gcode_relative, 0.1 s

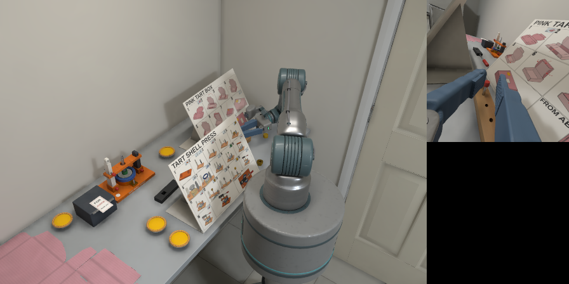R 307 -478 94, 73 66 -16, 68 -74 4, 24. Base. Camera -8 939 1119, 24 -76 -60, -96 -30 0

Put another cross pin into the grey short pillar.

G91 G1 X-3.4 Y-0.2 Z-5.5 A0.6 B0.1 C-0.2 S23.7
